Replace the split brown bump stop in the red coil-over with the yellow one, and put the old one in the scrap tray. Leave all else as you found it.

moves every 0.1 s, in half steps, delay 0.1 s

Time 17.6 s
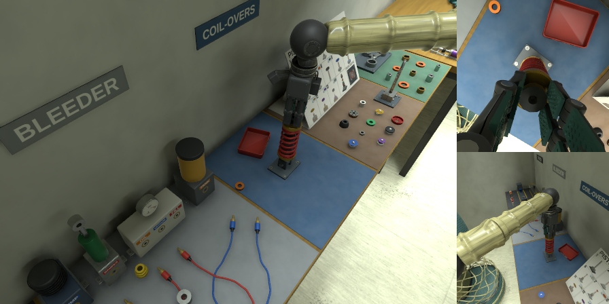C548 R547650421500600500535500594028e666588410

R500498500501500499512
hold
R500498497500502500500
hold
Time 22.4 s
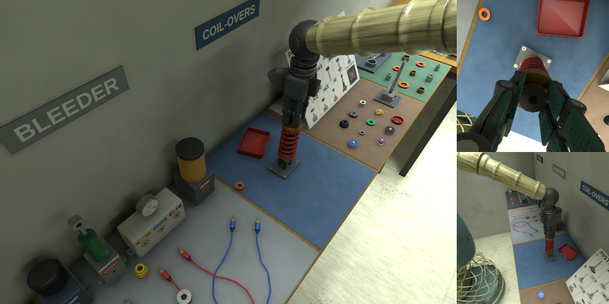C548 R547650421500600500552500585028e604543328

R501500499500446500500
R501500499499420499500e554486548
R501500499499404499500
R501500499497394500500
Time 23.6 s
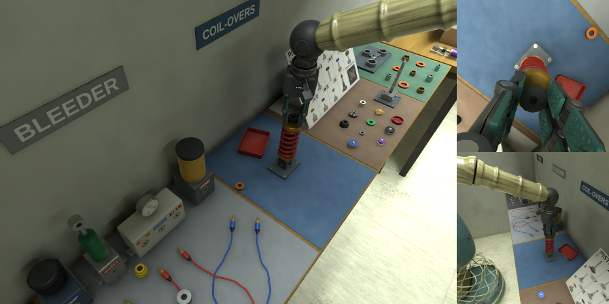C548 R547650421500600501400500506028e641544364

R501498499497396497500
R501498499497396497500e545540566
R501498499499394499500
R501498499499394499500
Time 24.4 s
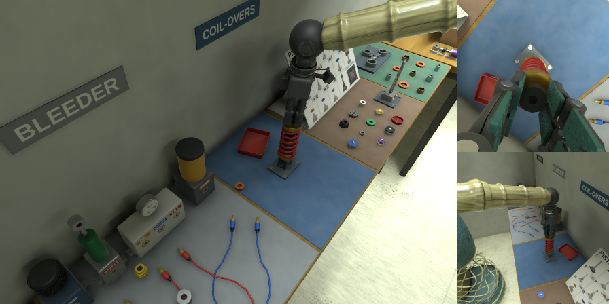C548 R547650421500600500497500400028e658560389

R501498499499396499500
R501498499499394499500
R501498499499394499500e517544538
R501498499499396499500
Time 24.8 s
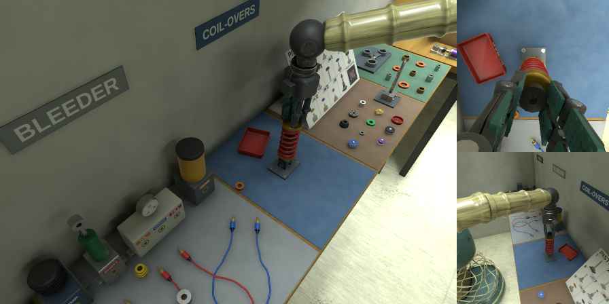C548 R547650421500600500570500428028e662570398

R501498499499396499500
R501498499499394499500e511540529
R500498500499394499500
R500498500499394499500e507538525
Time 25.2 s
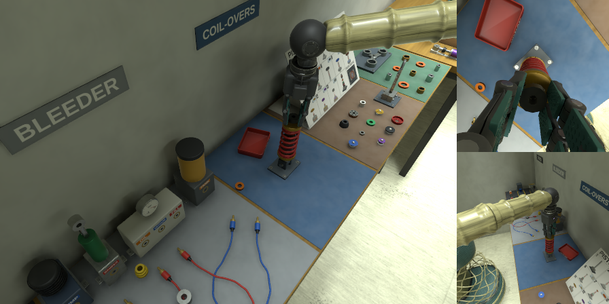C548 R547650421500600500600500500028e665579404

R500498500500396500500
R500498500500396500500e505534521
R500498500501398499500
R500498500500412500500
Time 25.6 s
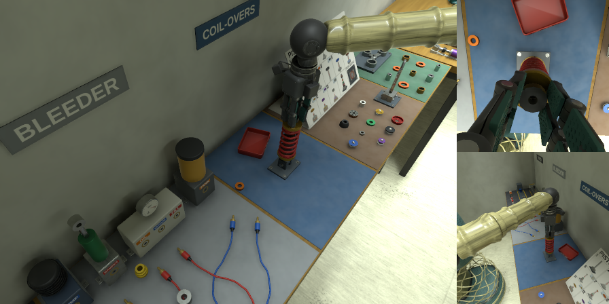C548 R547650421500600500570500571028e666586409

R500498500500434500500e502520513
R500498500501462499500
hold
hold
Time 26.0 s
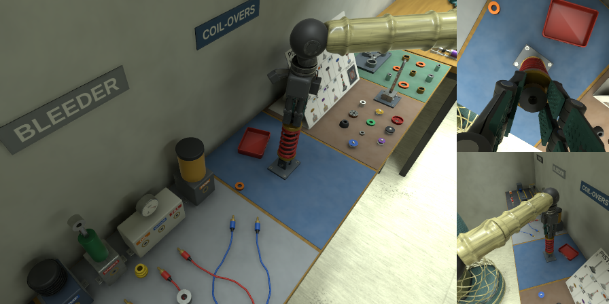C548 R547650421500600500535500593028e666589410

R500498500501500499512
hold
hold
R500500497500502500500
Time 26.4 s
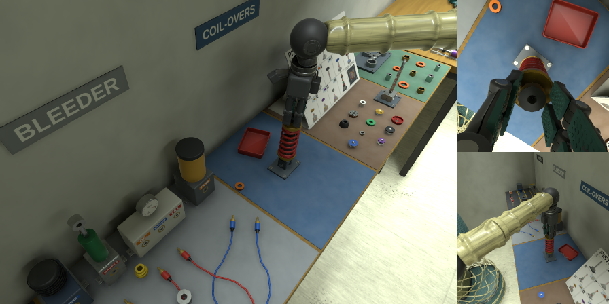C548 R547650422500600500535500594040e666588410

R500500497500506500500
R500500497500526500500
R499500499500552500500
R499498499500580500500e498480487
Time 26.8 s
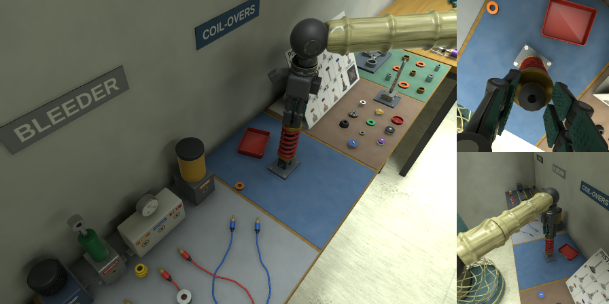C548 R547650421500600500548500588040e666586409

R499498499500596500500
R500498500500602500500
R499498499500606500500e495466479
R500498497500606500500
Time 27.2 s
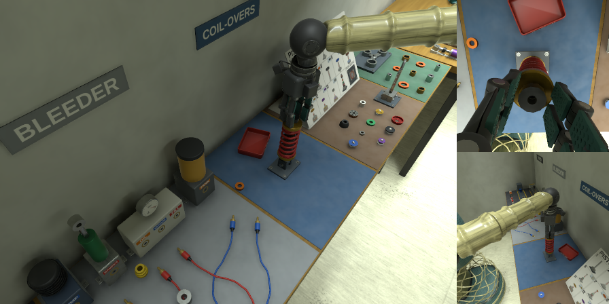C548 R547650421500600500594500534040e665580405

R500500500500604500500e492466476
R499500499501604499500
R499498499501606499500e489464474
R500496497500606500500
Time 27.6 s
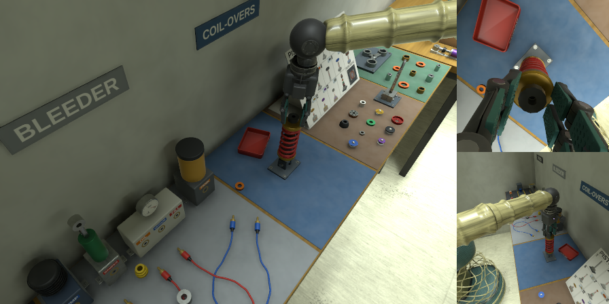C548 R547650421501600500590499456040e663572399

R501500499501606501500
R500500500500604500500e483458462
R499498499500604500500
R499498499500606500500e479460461
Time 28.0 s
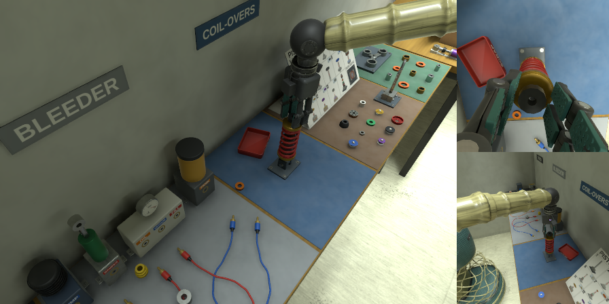C548 R547650421500600499531499405040e659563391

R500498497500606500500
R501500499500604500500
R499498499501604499500e468458449
R499498499501604499500
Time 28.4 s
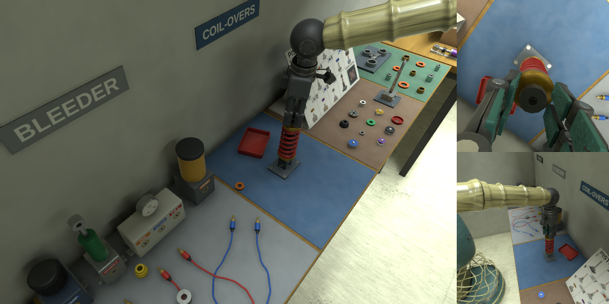C548 R547650421500600499453499412040e653554381

R500500500500604500500
R500500500500604500500e460464443
R499498499500604500500
R499500499501606499500e451470438
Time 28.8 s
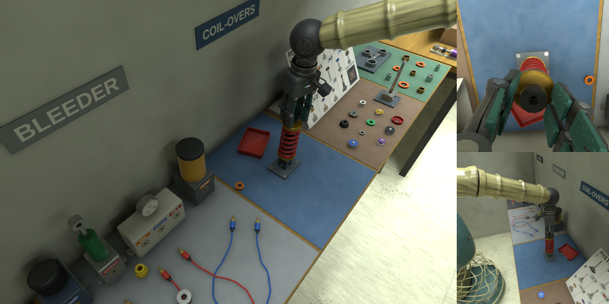C548 R547650421500600499404500472040e644546368

R499498499503606500500
R501498499500604500500
R501500499500604500500e444482437
R500500500501604499500
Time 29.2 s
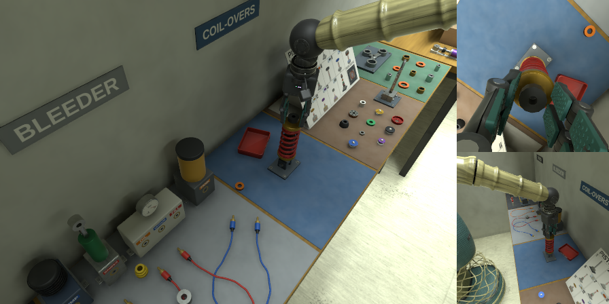C548 R547650421500600499413500549040e632541354

R500500500501604499500
R499498499501606501500e438496437
R499500499501606501500
R503500500500604500500
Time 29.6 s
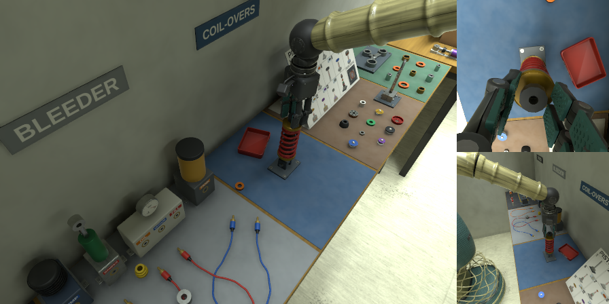C548 R547650421499600500475500597040e618540340

R500500497501600499500e436510443
R499500499501586499500
R500500500500566500500
R501500501500536500500
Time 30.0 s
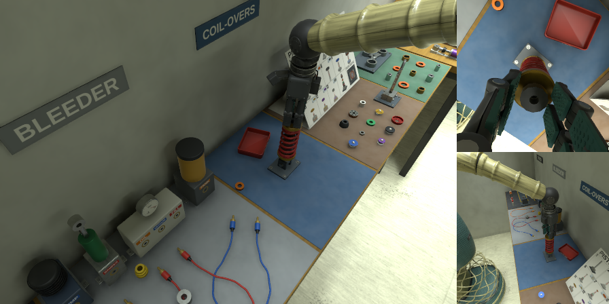C548 R547650421500600500543500590040e606542330

hold
hold
R499500499500500500460
R499500499
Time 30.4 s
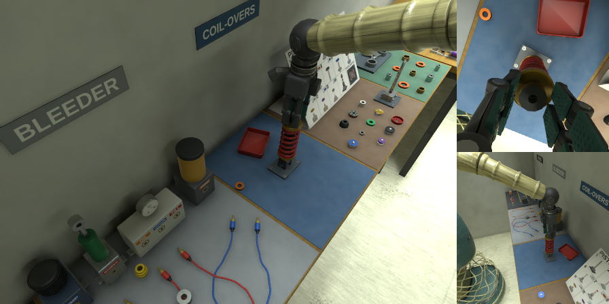C548 R547650421500600500552500585040e605542329

hold
hold
R500500500500496500500
R500500500500474500500
